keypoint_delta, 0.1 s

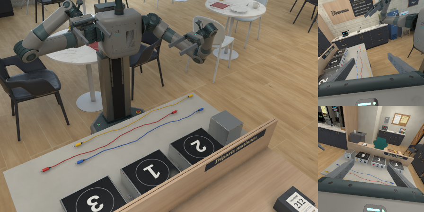R -298 632 1359, 67 37 -65, -69 -2 -72, 128. L 129 771 1546, -84 32 -45, -44 10 89, 128. Base. Camera 1128, 2 62 79, 100 -3 0

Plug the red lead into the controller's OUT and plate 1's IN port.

R499501498499499501499500500 L498500498501500501501500501 B508469509
